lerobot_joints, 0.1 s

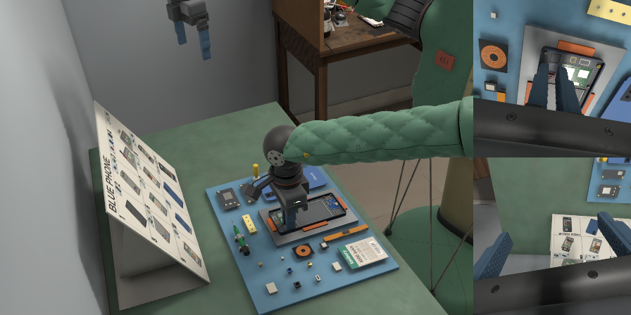R joints 129 47 -110 93 -64 97 -137, 782 -300 343, 0 0 -100, 0 100 0, 110. L joints 113 28 -120 99 108 -70 47, 793 66 40, 0 0 -100, -27 -96 0, 11. Torso joints 540. Camera 1265 716 829, -39 -70 -60, -83 55 -10
{"right_j1.pos": 128.8, "right_j2.pos": 46.7, "right_j3.pos": -110.4, "right_j4.pos": 93.1, "right_j5.pos": -64.2, "right_j6.pos": 97.3, "right_j7.pos": -136.6, "right_grip.pos": 100, "left_j1.pos": 113.2, "left_j2.pos": 28.1, "left_j3.pos": -119.6, "left_j4.pos": 98.8, "left_j5.pos": 108.3, "left_j6.pos": -69.6, "left_j7.pos": 46.7, "left_grip.pos": 10, "t1.pos": 539.8}

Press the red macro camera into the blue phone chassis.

{"right_j1.pos": 128.8, "right_j2.pos": 46.7, "right_j3.pos": -110.4, "right_j4.pos": 93.1, "right_j5.pos": -64.2, "right_j6.pos": 97.3, "right_j7.pos": -136.6, "right_grip.pos": 100, "left_j1.pos": 113.5, "left_j2.pos": 28.2, "left_j3.pos": -119.4, "left_j4.pos": 98.9, "left_j5.pos": 108.5, "left_j6.pos": -70.0, "left_j7.pos": 46.7, "left_grip.pos": 10, "t1.pos": 539.8}
